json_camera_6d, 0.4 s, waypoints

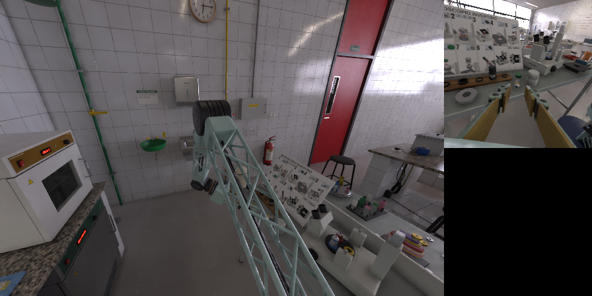R 171 348 872, 89 45 -1, -19 36 -91, 40. Base. Camera 713, 0 -93 -37
{"arm": {"position": [0.171, 0.348, 0.872], "rotation": [0.410, -0.818, -0.404, -0.189, 0.357, -0.915], "gripper": 0.040}, "base": [0.000, 0.000, 0.000]}

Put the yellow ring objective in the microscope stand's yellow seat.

{"arm": {"position": [0.266, 0.394, 0.874], "rotation": [0.420, -0.808, -0.413, -0.202, 0.361, -0.911], "gripper": 0.040}, "base": [0.000, 0.000, 0.000]}
